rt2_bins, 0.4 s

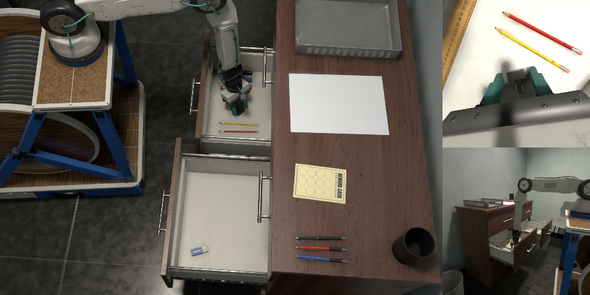R 787 -57 411, 20 -28 -94, -81 -59 1, 51. Camera 649 -1037 2155, 3 42 -91, 100 -5 1

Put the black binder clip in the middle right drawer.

0 128 128 121 128 128 128 138
